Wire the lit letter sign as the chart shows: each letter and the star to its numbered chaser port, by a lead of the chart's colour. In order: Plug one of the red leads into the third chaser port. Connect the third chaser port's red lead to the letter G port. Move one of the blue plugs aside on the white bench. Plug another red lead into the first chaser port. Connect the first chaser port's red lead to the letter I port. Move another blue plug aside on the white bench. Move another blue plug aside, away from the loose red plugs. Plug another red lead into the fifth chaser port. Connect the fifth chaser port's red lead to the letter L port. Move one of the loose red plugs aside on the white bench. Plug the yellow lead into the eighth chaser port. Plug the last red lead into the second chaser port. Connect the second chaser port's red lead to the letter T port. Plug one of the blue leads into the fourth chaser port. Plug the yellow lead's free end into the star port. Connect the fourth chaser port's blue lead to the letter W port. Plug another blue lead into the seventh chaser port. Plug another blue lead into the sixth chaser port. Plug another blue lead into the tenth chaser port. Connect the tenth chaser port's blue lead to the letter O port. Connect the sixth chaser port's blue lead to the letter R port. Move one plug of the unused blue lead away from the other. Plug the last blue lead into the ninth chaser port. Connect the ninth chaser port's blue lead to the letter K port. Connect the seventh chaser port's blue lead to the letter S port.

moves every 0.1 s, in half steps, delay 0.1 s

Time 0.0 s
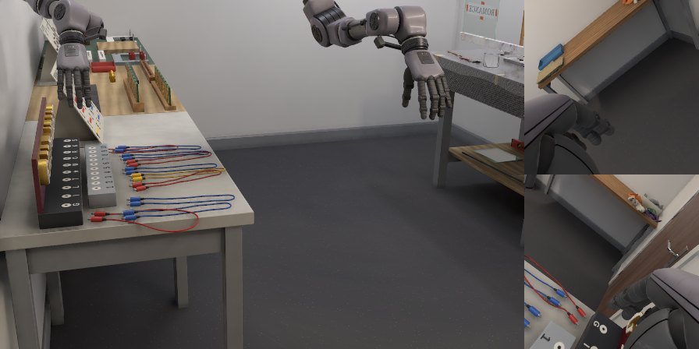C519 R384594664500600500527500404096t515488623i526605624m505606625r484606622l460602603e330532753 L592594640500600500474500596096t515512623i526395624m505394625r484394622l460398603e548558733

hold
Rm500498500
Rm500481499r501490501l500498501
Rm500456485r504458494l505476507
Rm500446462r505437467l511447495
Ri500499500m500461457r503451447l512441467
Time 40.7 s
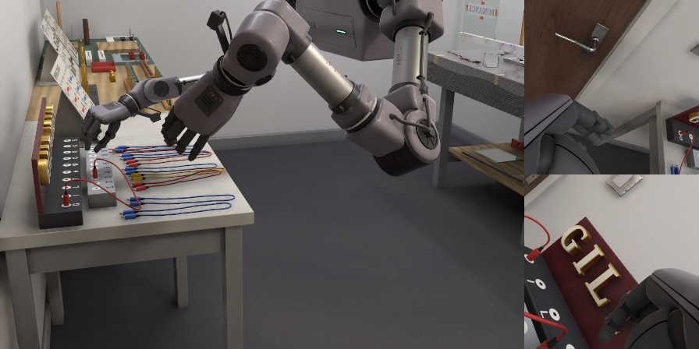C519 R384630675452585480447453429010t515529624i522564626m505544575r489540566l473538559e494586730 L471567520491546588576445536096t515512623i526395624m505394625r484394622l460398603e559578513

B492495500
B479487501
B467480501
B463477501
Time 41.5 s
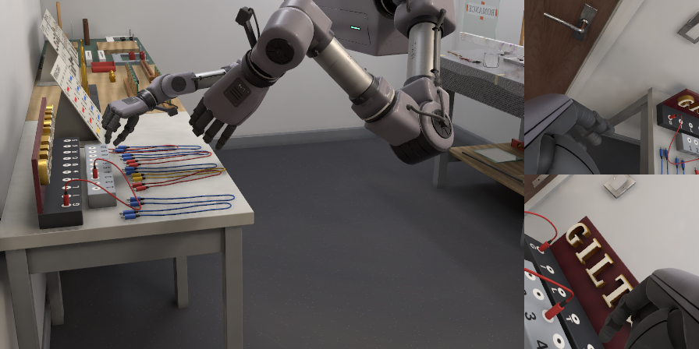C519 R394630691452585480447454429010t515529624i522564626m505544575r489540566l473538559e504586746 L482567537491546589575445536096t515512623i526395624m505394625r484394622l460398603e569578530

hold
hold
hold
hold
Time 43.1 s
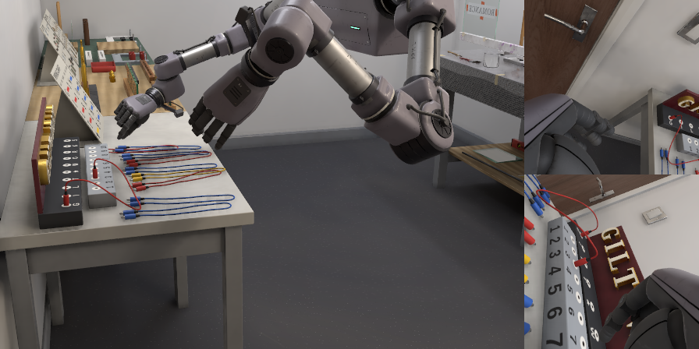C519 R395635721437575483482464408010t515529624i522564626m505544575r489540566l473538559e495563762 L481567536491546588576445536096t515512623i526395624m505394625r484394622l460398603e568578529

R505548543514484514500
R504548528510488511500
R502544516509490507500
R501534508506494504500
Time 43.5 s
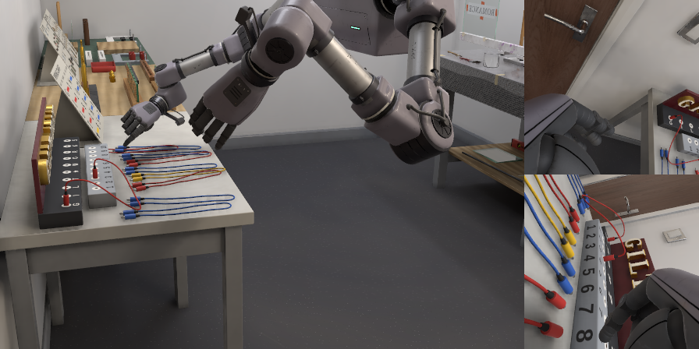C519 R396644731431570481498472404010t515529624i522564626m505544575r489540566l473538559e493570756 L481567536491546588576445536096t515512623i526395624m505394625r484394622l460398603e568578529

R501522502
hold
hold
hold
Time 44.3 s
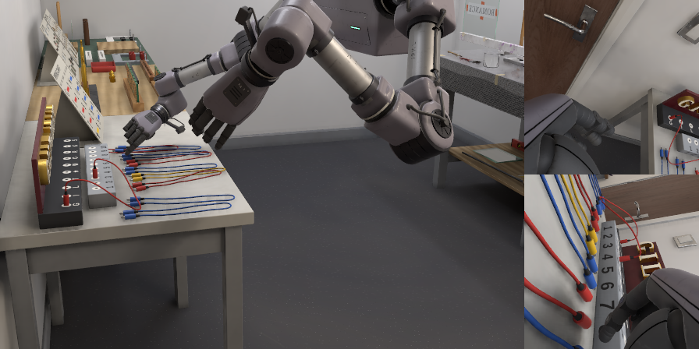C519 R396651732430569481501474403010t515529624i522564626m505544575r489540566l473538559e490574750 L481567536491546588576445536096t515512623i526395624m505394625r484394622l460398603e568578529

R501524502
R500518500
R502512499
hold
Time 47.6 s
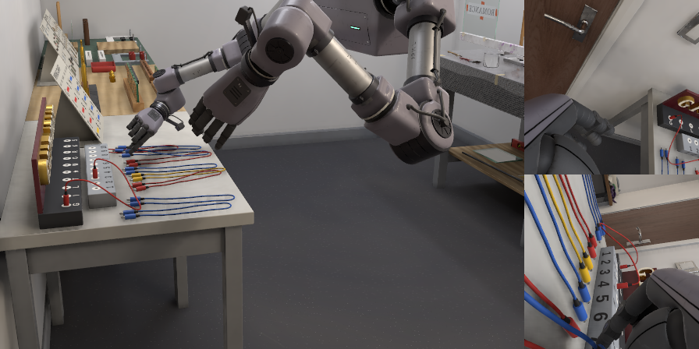C519 R401647723433568471516475404000t512535625i521557626m505544568r488541560l473539555e493573753 L481567536491546588576445536096t515512623i526395624m505394625r484394622l460398603e568578529

R540526515
R539522520500496500500
R539518520
R535514519
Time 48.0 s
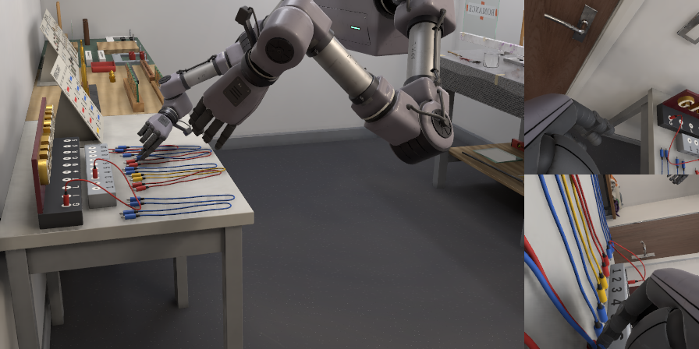C519 R408652724435569467521475405000t512535625i521557626m505544568r488541560l473539555e495574754 L481567536491546588576445536096t515512623i526395624m505394625r484394622l460398603e568578529

R527512516
R519510510
R510506503
hold
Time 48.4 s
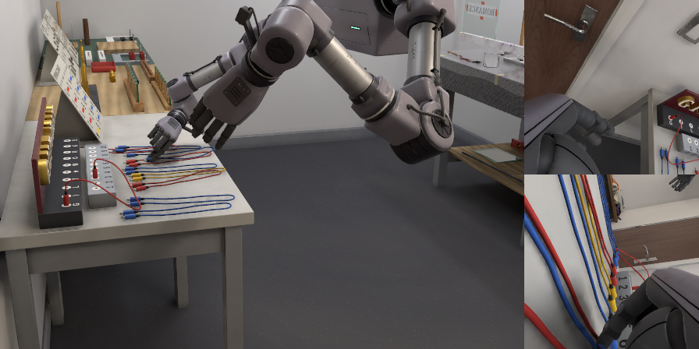C519 R415655728435568467521475406000t512535625i521557626m505544568r488541560l473539555e498573756 L481567536491546588576445536096t515512623i526395624m505394625r484394622l460398603e568578529

R500500500
hold
Rt501504499i500496499
Rt500502500i500499500
Rt500499500i500501500
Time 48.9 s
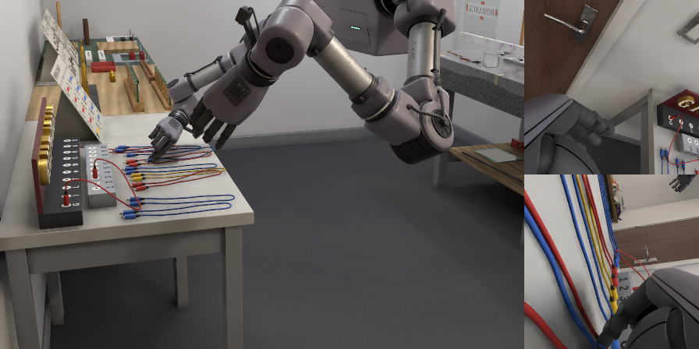C519 R416655728435569467521475406000t512535625i521557626m505544568r488541560l473539555e498573756 L481567536491546588576445536096t515512623i526395624m505394625r484394622l460398603e568578529

hold
Rt500499500
Rt500499500i500501500
Rt500497500i500503500
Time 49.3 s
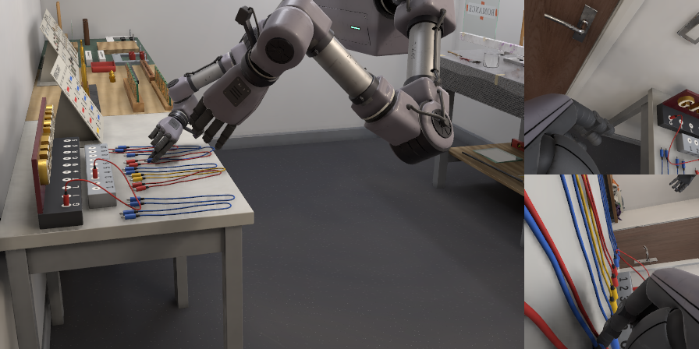C519 R416655728435569467521475406002t512534625i521558627m505544568r488541560l473539555e498573756 L481567536491546588576445536096t515512623i526395624m505394625r484394622l460398603e568578529

Rt501494500i501506500m500500502r500499502l500500501
Rt502495499i501506499m500500504r500499503l500499503
Ri500504499m500500505r500499504l500499504
Rt502499500
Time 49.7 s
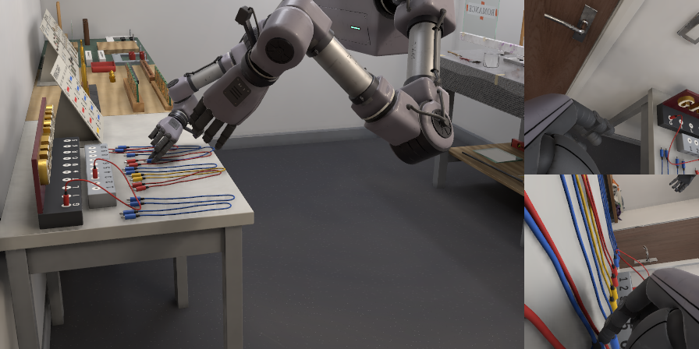C519 R416655728435569467522475406009t513529625i522563626m505544570r489540562l473538556e498573756 L481567536491546588576445536096t515512623i526395624m505394625r484394622l460398603e568578529

Rm500500502r500500502
R500498500t502500500i500499500l500500501
R497488497t502500500m500500501r500500501
R493476492t502500500
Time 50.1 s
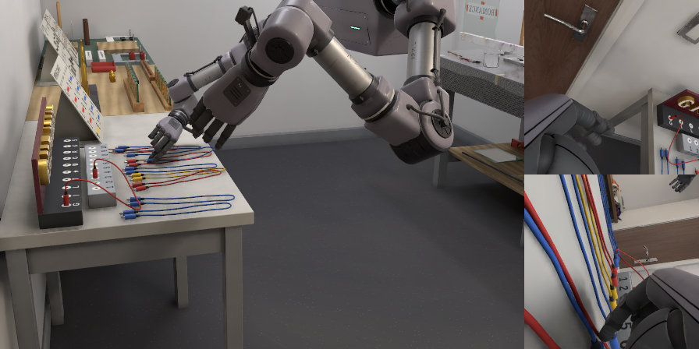C519 R416655728435569467522475406010t514529624i522565626m505544574r489540565l473538559e498573756 L481567536491546588576445536096t515512623i526395624m505394625r484394622l460398603e568578529

R478472480t501500500
R466476470t499500500
R458484462t499500500
R459494464
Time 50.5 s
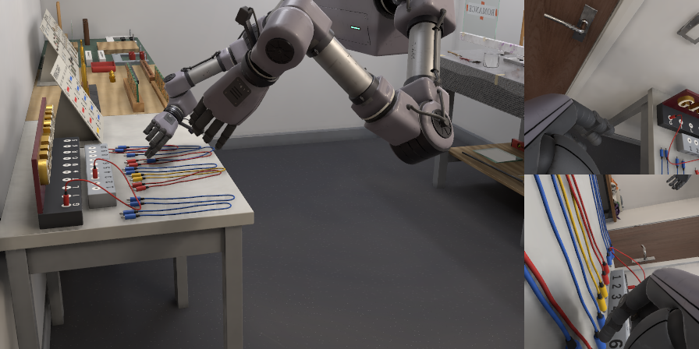C519 R413650726435569467521475406010t516529624i522564626m505544574r489540566l473538559e497571757 L481567536491546588576445536096t515512623i526395624m505394625r484394622l460398603e568578529

R466500470
R475502477
R487500488
R494500496
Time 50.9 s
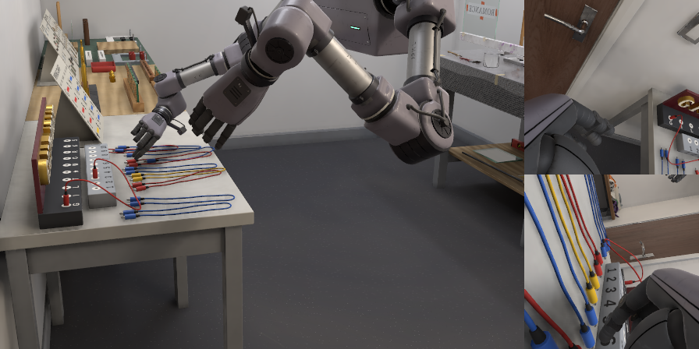C519 R404649718435569467522475406010t515529624i522564626m505544574r489540566l473538559e493575752 L481567536491546588576445536096t515512623i526395624m505394625r484394622l460398603e568578529

hold
hold
R502510499500506500500
R502520499500512500500
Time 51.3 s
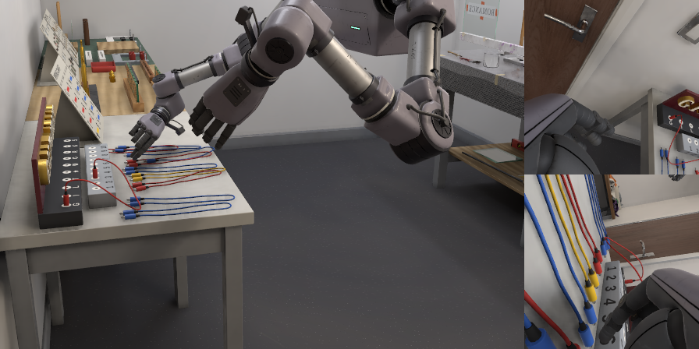C519 R403649717435569467522475406010t515529624i522564626m505544574r489540566l473538559e493575751 L481567536491546588576445536096t515512623i526395624m505394625r484394622l460398603e568578529

R502528499500512500500
R500526500500510500500
R500522500
R502518499
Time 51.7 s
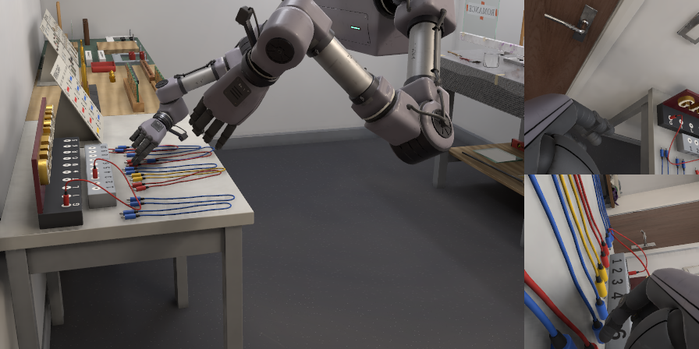C519 R404654718433569472514475404010t515529624i522564626m505544574r489540566l473538559e494578750 L481567536491546588576445536096t515512623i526395624m505394625r484394622l460398603e568578529

R502512499
Rt503498501
Rt504497501
Rt505496502
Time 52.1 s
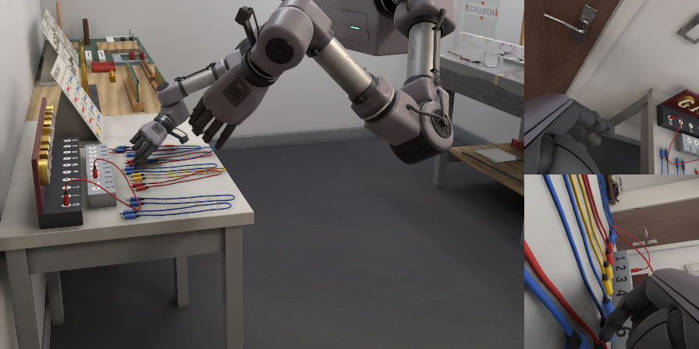C519 R404656718432568473513475404008t512531623i522564626m505544574r489540566l473538559e495579749 L481567536491546588576445536096t515512623i526395624m505394625r484394622l460398603e568578529

Rt505498501i500498500
Rt504502501i500495500
R499508498t503503501
Ri499495500
Rt503504501i499494500
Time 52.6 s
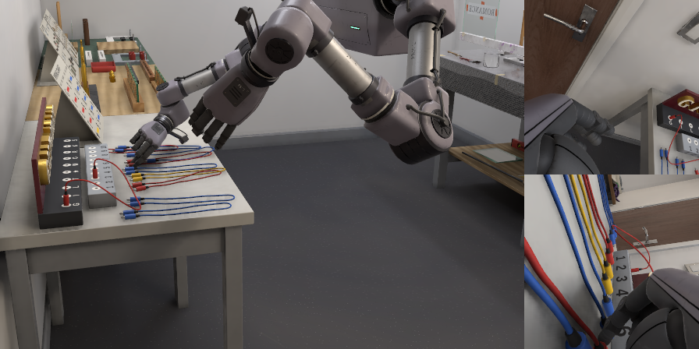C519 R403656718432568473513475404003t512534624i522560626m505544574r489540566l473538559e494579749 L481567536491546588576445536096t515512623i526395624m505394625r484394622l460398603e568578529

Rt503505500i499494500
Rt503506500i499493499
Rt503505498i499494497
Rt503509497i499490496m500500497r500500498l500500498
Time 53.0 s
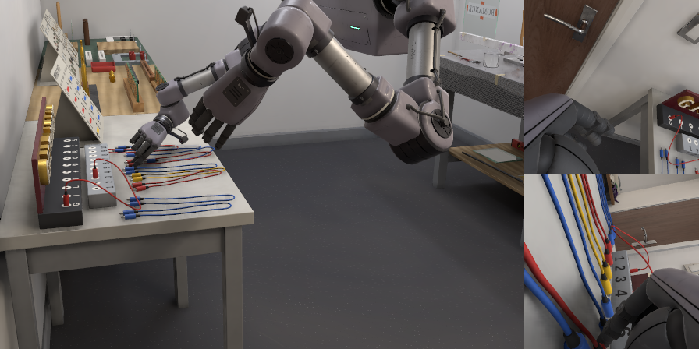C519 R403655718433568472514474404000t512535625i521558627m505544574r489540566l473538559e494579749 L481567536491546588576445536096t515512623i526395624m505394625r484394622l460398603e568578529

Rt504512495i499486494r500500497
R502506499t503512496m500500497r500500497l500500497
R503500501m500500497r500500497
R501490502m500500497r500500497l500500498
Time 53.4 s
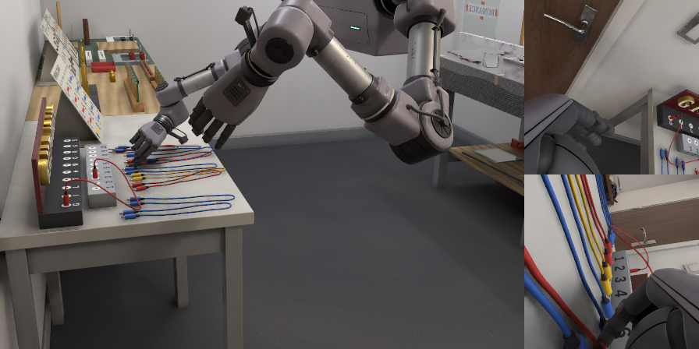C519 R403655717433568472513474404000t512537624i521557626m505544571r489540563l473538557e494579749 L481567536491546588576445536096t515512623i526395624m505394625r484394622l460398603e568578529

R501474502m500500497r500500497l500500498
R498464501t503508498i499490497m500500497r500501497l500500498
R500474500t503505499i500493498m500500497l500501498
Rr500501499
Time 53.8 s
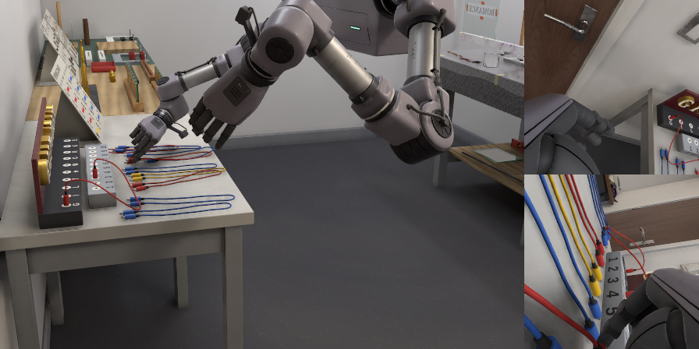C519 R404651718433569473513475404000t512536624i521557626m505544567r489540559l473538554e496576753 L481567536491546588576445536096t515512623i526395624m505394625r484394622l460398603e568578529

Rt502506499
Rm500500501r500500501
R501498497
R509490488496502495500t501506498i499494498l500500501
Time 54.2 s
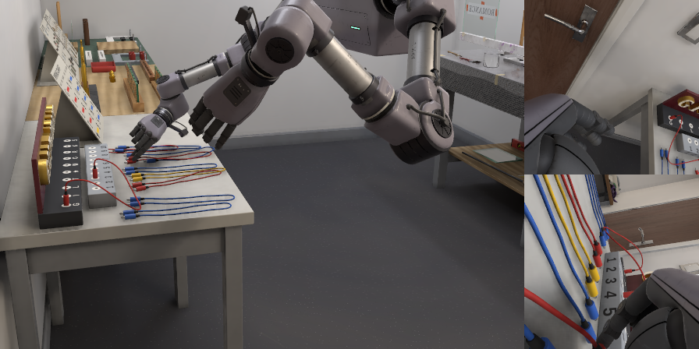C519 R404650718433569473513475404000t513535625i521557626m505544566r488541559l473539553e496575753 L481567536491546588576445536096t515512623i526395624m505394625r484394622l460398603e568578529

R517482477493504488500i500495498m500500501r500500501
R524472466493506481500
R530466455491506476500m500500501
R532458441487506471500
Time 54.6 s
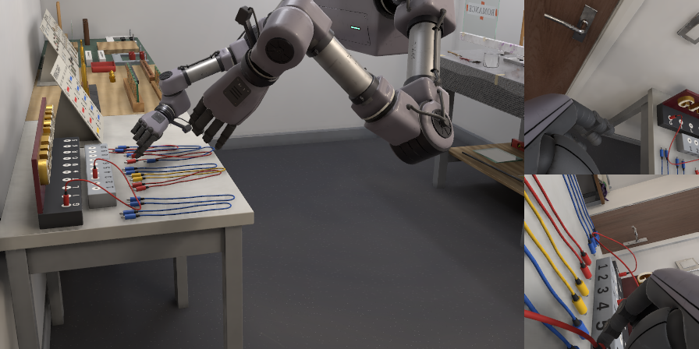C519 R407647713437573472509471405000t512535624i521557626m505544567r488541560l473539554e498572757 L481567536491546588576445536096t515512623i526395624m505394625r484394622l460398603e568578529

R530456431485508465500
R527452422485512459500i499493498
R522454420486512456500t501507498m500500499
R511458415485514454500t501506499r500500499
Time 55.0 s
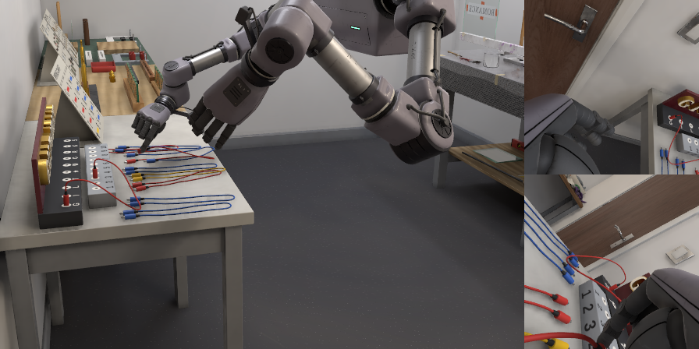C519 R414638700455583468494461408000t512535624i521557626m505544568r488541560l473539554e500566762 L481567536491546588576445536096t515512623i526395624m505394625r484394622l460398603e568578529

R499464415485514454500t502507498l500500499
R489466412487516454500t502505499i500495498
R479470414491518452500m500500501r500500501l500500501
R473474414493520451500l500500501
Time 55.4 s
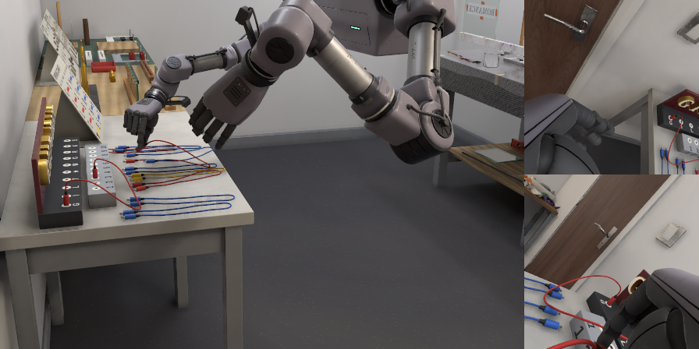C519 R415630679484591462469459414000t512535624i521557626m505544567r488541559l473539553e499575755 L481567536491546588576445536096t515512623i526395624m505394625r484394622l460398603e568578529

R468478418494520453500
R461482423495522453500
R455484423497522450500
R445488431497524452500
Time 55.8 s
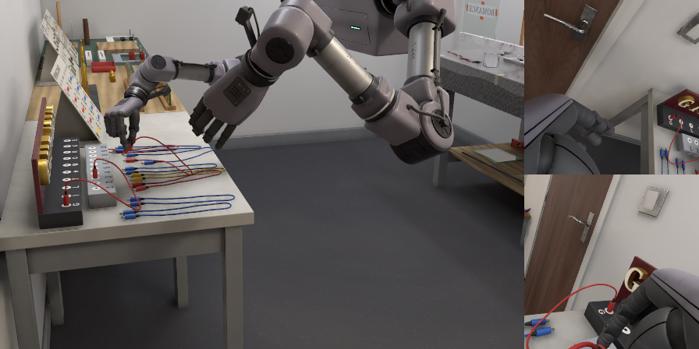C519 R409625662510590459444471422000t512535625i521557626m505544568r488541560l473539554e493589734 L481567536491546588576445536096t515512623i526395624m505394625r484394622l460398603e568578529

R437492440500526453500t502507498i500494498
R434506454502528454500
R439522467503528456500t502508498i500493498m500500499r500500499l500500499
R453538477504528460500t502508498i499492498m500500498r500501498
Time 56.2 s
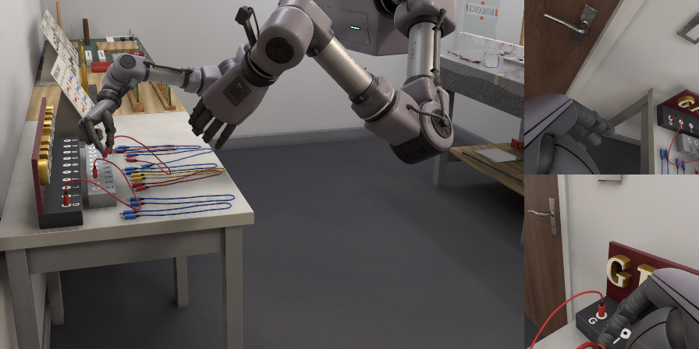C519 R397625651532583454424493435000t512536624i521557626m505544568r488541560l473539554e479591711 L481567536491546588576445536096t515512623i526395624m505394625r484394622l460398603e568578529

R469546486505526466500i499492497l500501498
R483552494504524471500m500501498
R490550497504522477500r500500499
R494540500505516483500
